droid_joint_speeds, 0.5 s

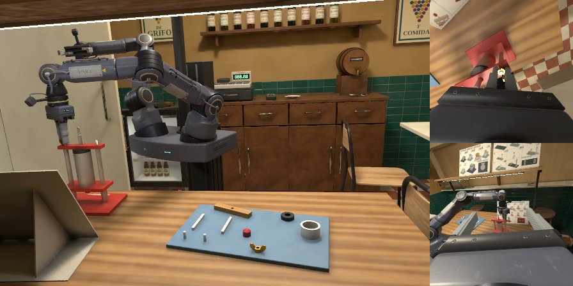R joints -2 -32 -43 103 50 87 89, 272 -355 559, 70 71 -7, 71 -71 -3, 110. L joints -14 65 43 53 -54 89 -137, 560 -60 250, 1 0 -100, -13 -99 0, 15. Torso joints 571. Base. Camera 1171 989 491, -80 -55 -25, -55 83 -5

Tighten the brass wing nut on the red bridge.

[0.00, 0.00, 0.00, 0.00, 0.00, 0.00, 0.00, 0.00, 0.00, 0.01, 0.02, -0.01, -0.02, 0.02, -0.27, 0.55, 0.000, 0.000, 0.000, 0.000]
